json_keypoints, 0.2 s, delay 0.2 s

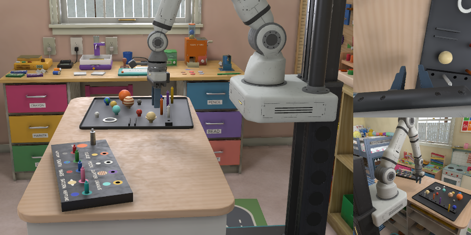R 457 11 110, 3 1 -100, 17 -98 0, 27. Base. Camera 527 1598 553, -9 -95 -30, -100 9 1
{"arm": {"points": [452.5, 9.6, 230.1, 452.6, 33.7, 110.3, 460.6, -12.3, 110.1]}, "base": [0.0, 0.0, 0.000]}

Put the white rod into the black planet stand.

{"arm": {"points": [415.1, -77.1, 225.9, 413.0, -54.3, 105.8, 419.2, -100.5, 106.0]}, "base": [-0.1, 0.0, 0.000]}
